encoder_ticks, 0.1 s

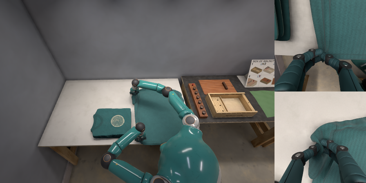R joints 96 60 -66 55 -104 79 -35, 696 -392 52, 22 -16 -96, -60 -80 -1, 0, tips 0 -6 146, 12 8 148, -12 11 145. L joints 105 35 -75 115 -96 89 -42, 366 -20 33, 0 0 -100, -81 -58 0, 0, tips 0 9 144, 12 -1 144, -12 -3 146. Torso joints 403. Base. Camera 117 369 1201, 37 -53 -76, -82 -57 -1
3146,2726,1292,2674,860,2943,1649,0,0,-6,146,12,8,148,-12,11,145,3238,2446,1191,3355,955,3059,1571,0,0,9,144,12,-1,144,-12,-3,146,403,0,0,2048

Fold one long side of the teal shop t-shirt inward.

3144,2774,1310,2723,888,2968,1665,0,0,28,123,12,-22,132,-12,-12,134,3251,2436,1200,3361,969,3069,1588,0,0,-20,125,12,18,132,-12,21,132,403,0,0,2048
